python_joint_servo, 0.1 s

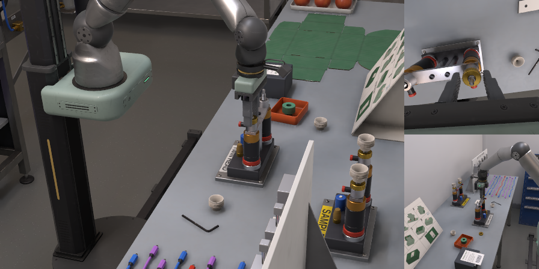R joints 2 38 -28 90 20 57 -32, 564 -207 186, 0 0 -100, -7 -100 0, 40. Torso joints 528. Base. Camera 940 -1644 999, -29 82 -50, 95 31 -4
arm.servo_j([0.041, 0.661, -0.485, 1.578, 0.347, 0.990, -0.560])
arm.gripper.move(0.040)
torso.move(0.528)
base.move(0.000, 0.000, 0.000)

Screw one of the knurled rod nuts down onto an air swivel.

arm.servo_j([0.119, 0.640, -0.366, 1.580, 0.261, 0.970, -1.002])
